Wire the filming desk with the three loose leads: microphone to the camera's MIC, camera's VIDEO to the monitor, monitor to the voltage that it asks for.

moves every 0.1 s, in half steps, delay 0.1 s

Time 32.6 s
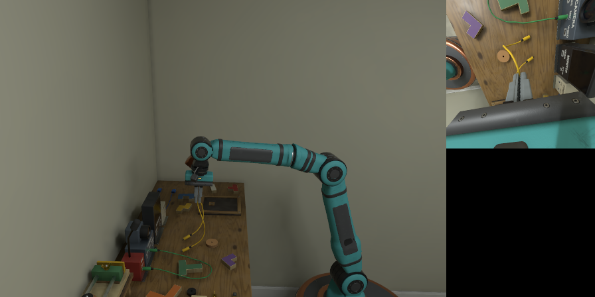C519 R470664558493600500400493494003

R470422495499500507500
R476416501498502509500
R484408507498504509500
R482408527499504507500
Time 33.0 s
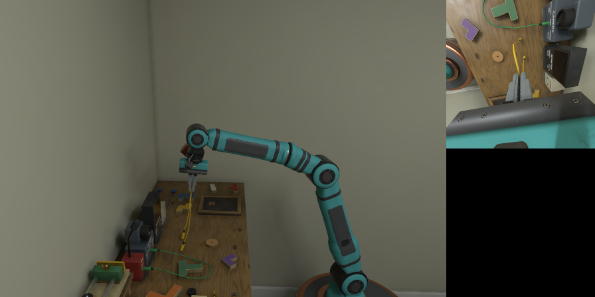C519 R465650557488599500401488495003

R474416549500504506500
R458442577500506503500
R448466595499506502500
R440486607498506499500
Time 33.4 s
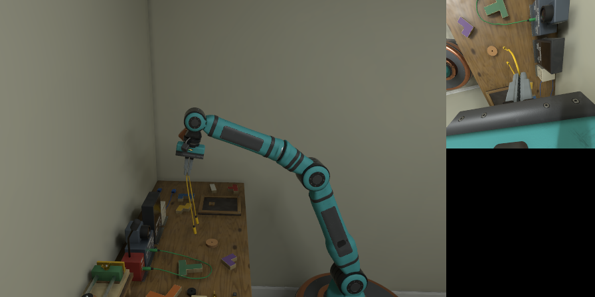C519 R459637566485599500401485498003

R439496608500506500500
R443510604500506500500
R451522595
R465540578500504500500
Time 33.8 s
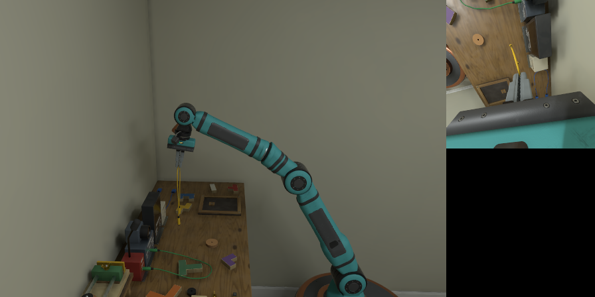C519 R448637585485599500401485502003

R476556559500502497500
R490566536501502496500
R496566520501500496500
R503564508501502496500
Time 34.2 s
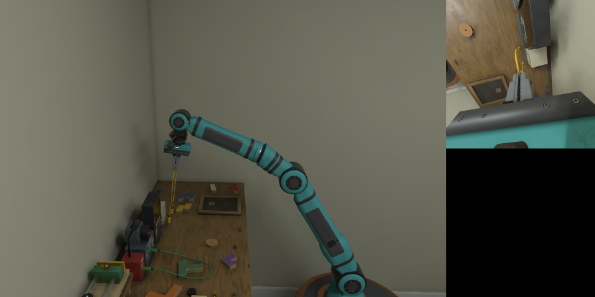C519 R444647595487599500401487503003

R507558504500500494500
R508548499
R507536498501500496500
R504520498
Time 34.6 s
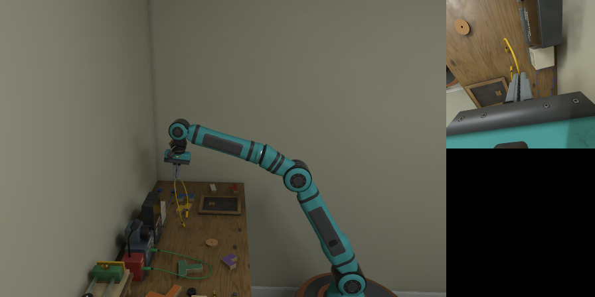C519 R444658596490600500401490503003

hold
hold
hold
hold
